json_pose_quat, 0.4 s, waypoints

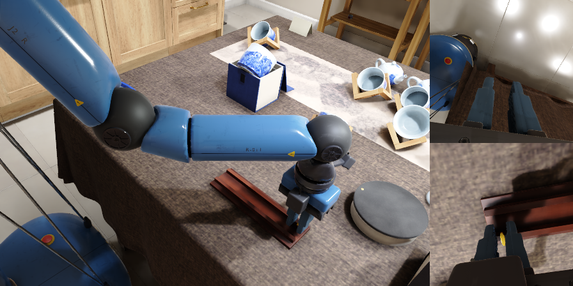R 442 -573 812, 0 0 -100, -2 100 0, 15. L 331 399 858, 0 0 -100, 98 21 0, 22. Base. Camera 22 -744 1383, 53 53 -66, 73 -68 4
{"right": {"position": [0.442, -0.573, 0.812], "rotation": [0.002, 0.010, -1.000, 0.000], "gripper": 0.015}, "left": {"position": [0.331, 0.399, 0.858], "rotation": [0.001, 0.628, 0.779, 0.000], "gripper": 0.022}, "base": [0.000, 0.000, 0.000]}

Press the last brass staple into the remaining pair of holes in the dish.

{"right": {"position": [0.442, -0.573, 0.811], "rotation": [0.001, 0.010, -1.000, 0.000], "gripper": 0.000}}
